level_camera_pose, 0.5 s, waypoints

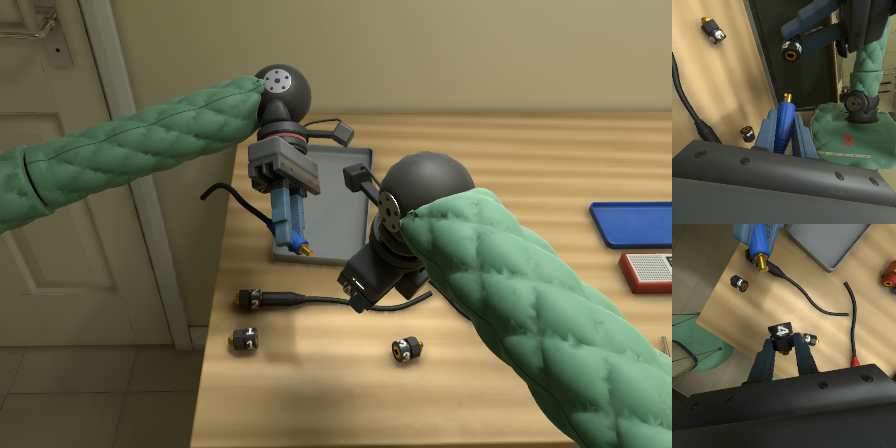R 44 562 485, -20 94 28, 68 -7 73, 26. L -54 559 573, 10 48 -87, -45 -76 -46, 20. Camera 1545, 1 68 73, 100 -1 0
R511641371480594528568493573026 L487640393510548413455424454020

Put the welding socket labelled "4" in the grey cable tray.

R509639372482594529572493569000 L494640386509548413455424453000
